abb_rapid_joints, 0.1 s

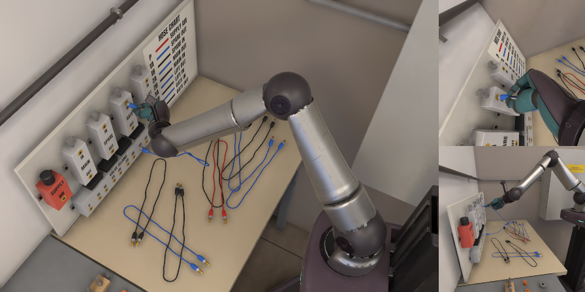R joints 31 46 28 89 70 -53 25, 702 -256 304, 89 -24 -39, -34 -92 -21, 0, tips 15 36 124, 16 55 125, 6 43 73, -10 41 65, -21 39 59. Torso joints 792. Base. Camera 245 507 1280, 16 -57 -80, -96 -27 0
MoveAbsJ [30.6,45.9,28.3,88.6,70.5,-53.3,25.1], vmax, fine, tool0;
g_MoveTo 0.0;
Set_thumb [15.2,36.3,123.9];
Set_index [16.4,55.1,125.3];
Set_middle [6.0,43.1,73.1];
Set_ring [-10.0,40.7,65.0];
Set_little [-21.4,39.3,58.6];
Set_torso [791.9];
Set_base [0.0,0.0,0.0];

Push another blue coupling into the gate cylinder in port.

MoveAbsJ [30.4,46.2,28.3,88.1,70.6,-53.3,24.7], vmax, fine, tool0;
Set_thumb [17.2,51.3,118.9];
Set_index [19.4,39.1,119.3];
Set_middle [6.7,43.0,70.7];
Set_ring [-10.0,40.7,62.6];
Set_little [-20.4,39.3,55.6];
Set_base [0.1,-0.1,0.0];
